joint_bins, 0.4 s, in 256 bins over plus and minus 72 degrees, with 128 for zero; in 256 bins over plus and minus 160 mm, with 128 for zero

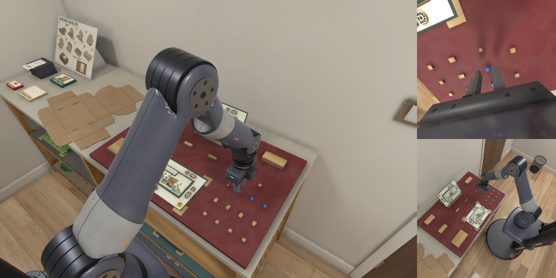R joints 9 51 87 0 43 -97, 522 -72 63, 0 1 -100, 100 -4 0, 25. Torso joints 545. Base. Camera 61 -285 764, 58 43 -69, 59 -81 -1

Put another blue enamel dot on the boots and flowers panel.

129 129 128 128 127 125 57 128 128 128 128
